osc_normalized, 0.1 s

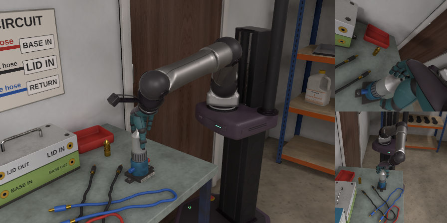R 582 196 128, 0 0 -100, -25 -97 0, 66, tips 15 6 125, 21 87 126, 4 88 125, -12 88 122, -27 90 109. Base. Camera 1002 992 582, -51 -78 -37, -84 55 0

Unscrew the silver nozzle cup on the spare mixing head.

[0.002, 0.001, 0.002, 0.000, 0.000, 0.000, -0.38, 0.000, 0.000, 0.000, 0.000, 0.000, 0.000, 0.000, 0.000, 0.000, 0.000, 0.000, 0.000, 0.000, 0.000, 0.000, 0.000, 0.000, 0.000]
